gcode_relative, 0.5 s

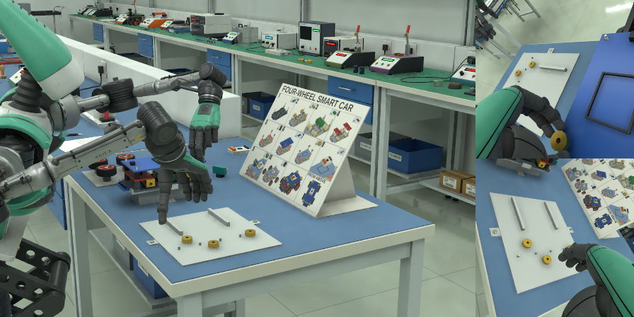R 431 -367 138, -1 0 -100, 50 87 0, 96, tips 15 -21 118, 21 114 119, 4 115 121, -12 116 117, -27 111 98. L 533 113 114, 0 1 -100, 36 93 1, 22, tips 14 -29 124, 24 -66 125, 6 -66 125, -10 -43 56, -22 -42 51. Base. Camera 335 -1601 583, 17 95 -27, 98 -18 -1

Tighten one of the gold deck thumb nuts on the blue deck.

T2 G91 G1 X-1.0 Y0.4 Z0.0 A0.3 B-0.2 C59.9 S28.6
T2 M100 (thumb) 0.8 2.3 0.0
T2 M100 (index) 0.0 -1.0 0.0
T2 M100 (middle) 0.0 -1.2 0.0
T2 M100 (ring) 0.2 2.7 6.4
T2 M100 (little) 0.0 2.1 6.2
